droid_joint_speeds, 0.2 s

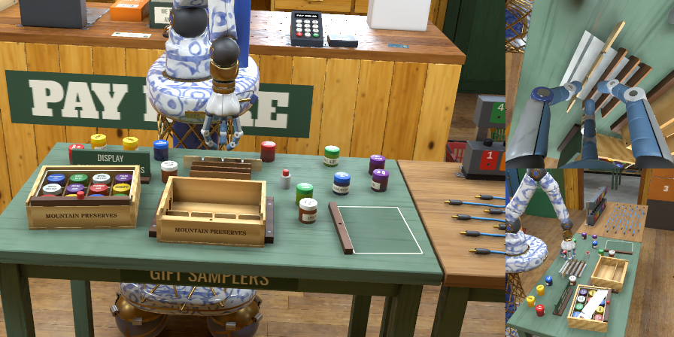R joints -22 27 1 136 -2 17 24, 352 123 84, 0 0 -100, 100 0 0, 28, tips 0 -22 147, 19 11 147, -19 11 146. Torso joints 590. Base. Camera 1914 210 760, -90 0 -43, -2 100 4

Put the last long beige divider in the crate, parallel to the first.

[-0.01, 0.01, 0.00, 0.03, 0.00, -0.04, 0.01, 0.80, 0.000, 0.000, 0.000, 0.000, 0.000, 0.000, 0.000, 0.000, 0.000, 0.000, 0.000, 0.000, 0.00]
